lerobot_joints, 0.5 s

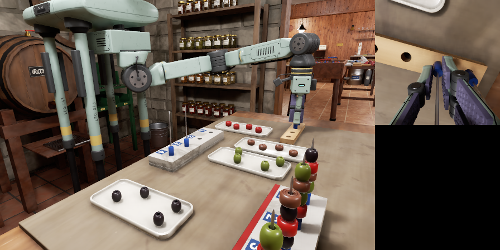R joints -57 97 84 75 85 98 145, 799 196 64, 0 0 -100, -27 96 0, 12. Torso joints 609. Base. Camera 942 -661 291, -55 78 -29, 82 57 -3
{"j1.pos": -56.6, "j2.pos": 97.2, "j3.pos": 83.5, "j4.pos": 74.8, "j5.pos": 84.7, "j6.pos": 98.1, "j7.pos": 145.1, "grip.pos": 10, "t1.pos": 608.7, "forward.pos": 0.0, "left.pos": 0.0, "turn_left.pos": 0.0}

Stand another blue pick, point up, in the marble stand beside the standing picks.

{"j1.pos": -56.2, "j2.pos": 101.2, "j3.pos": 80.6, "j4.pos": 74.1, "j5.pos": 81.6, "j6.pos": 101.9, "j7.pos": 144.4, "grip.pos": 8, "t1.pos": 608.7, "forward.pos": 0.0, "left.pos": 0.0, "turn_left.pos": 0.0}
